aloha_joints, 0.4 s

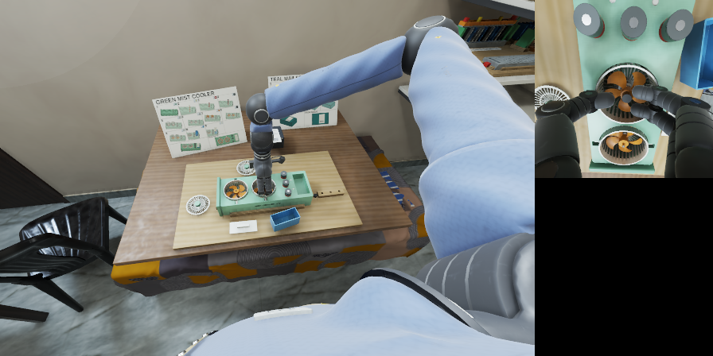R joints 96 37 -115 116 -69 -6 -3, 649 -174 896, 1 -1 -100, -98 18 -1, 24, tips 0 -25 159, 15 21 160, -15 22 160. Torso joints 775. Base. Head -18 50. Camera 131 -29 1587, 61 -19 -77, -30 -95 0
[1.680, 0.654, -2.013, 2.027, -1.201, -0.096, -0.049, 0.16, 0.000, -0.025, 0.159, 0.015, 0.021, 0.160, -0.015, 0.022, 0.160, 0.775, 0.000, 0.000, 0.000, -0.307, 0.867]

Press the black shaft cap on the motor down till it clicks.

[1.710, 0.664, -1.992, 2.066, -1.231, -0.066, -0.018, 0.13, 0.000, -0.022, 0.159, 0.015, 0.020, 0.160, -0.015, 0.021, 0.160, 0.776, 0.000, 0.000, 0.000, -0.309, 0.867]
